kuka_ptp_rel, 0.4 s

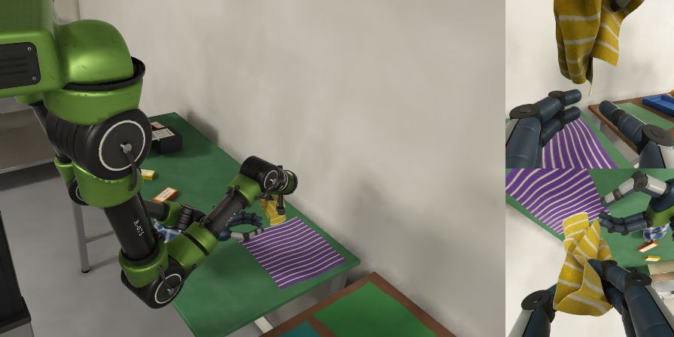R joints -13 8 108 -4 -58 -125, 629 -38 323, 36 56 -75, -88 47 -7, 0, tips 0 -7 145, 12 4 147, -12 4 148. L joints -9 8 53 109 -67 -37, 608 -5 189, 87 -49 9, -49 -87 0, 21, tips 0 20 145, 12 -18 146, -12 -18 146. Torso joints 842. Base. Camera -121 -848 1071, 54 66 -52, 80 -59 9

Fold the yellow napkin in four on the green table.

L: PTP_REL {A1 -1.32, A2 4.89, A3 -6.78, A4 1.61, A5 0.42, A6 -2.37}
L: GRIP(20.6)
